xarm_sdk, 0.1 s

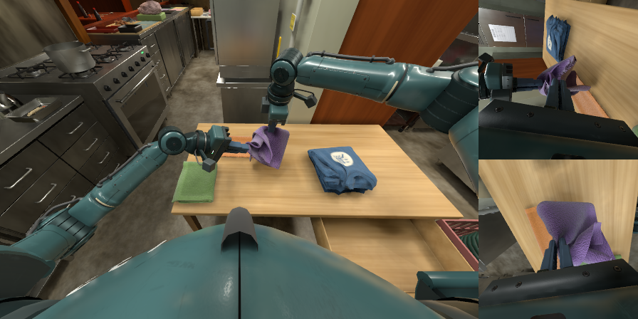R 553 -110 1010, 22 0 -98, -97 6 -22, 7. L 462 -14 997, 28 -86 -42, 4 45 -89, 3. Base. Head 0 49. Camera 108 0 1349, 66 0 -75, 0 -100 0
right.set_servo_cartesian([552.9, -109.7, 1009.8, -167.6, 0.5, -93.4])
right.set_gripper_position(53)
left.set_servo_cartesian([461.9, -14.0, 996.6, -115.4, 9.5, -166.2])
left.set_gripper_position(20)
base.move(0.0, 0.0, 0.0)
head.move(0.1, 48.8)

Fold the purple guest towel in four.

right.set_servo_cartesian([554.7, -109.7, 1005.7, -166.6, 0.5, -93.4])
right.set_gripper_position(31)
left.set_servo_cartesian([463.0, -14.1, 995.9, -116.7, 4.7, -164.4])
left.set_gripper_position(0)
